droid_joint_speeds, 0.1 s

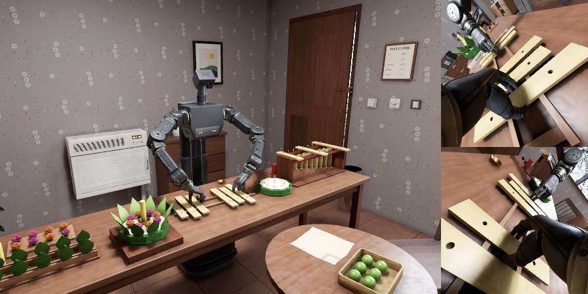R joints 71 51 -103 60 137 -59 -100, 521 -320 806, 0 0 -100, 6 100 0, 42, tips 13 12 105, 20 66 105, 5 67 106, -8 34 55, -18 33 50. L joints 69 11 -96 57 113 -47 -64, 540 -41 808, 0 0 -100, 7 100 0, 41, tips 13 -12 105, 20 -66 105, 5 -66 105, -8 -34 56, -18 -32 50. Torso joints 746. Base. Camera 1775 -985 1488, -81 53 -25, 55 83 -1

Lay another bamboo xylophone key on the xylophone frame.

[0.00, 0.01, 0.00, 0.01, 0.00, 0.01, 0.01, 0.72, 0.000, 0.010, 0.000, 0.000, -0.010, 0.000, 0.000, -0.010, 0.000, 0.000, 0.000, 0.000, 0.000, 0.000, 0.000, -0.01, -0.01, 0.02, -0.04, 0.04, -0.05, -0.03, 0.72, 0.000, -0.010, 0.000, 0.000, 0.010, 0.000, 0.000, 0.000, 0.000, 0.000, 0.000, 0.000, 0.000, 0.000, 0.000, 0.000, 0.000, 0.000, 0.00]
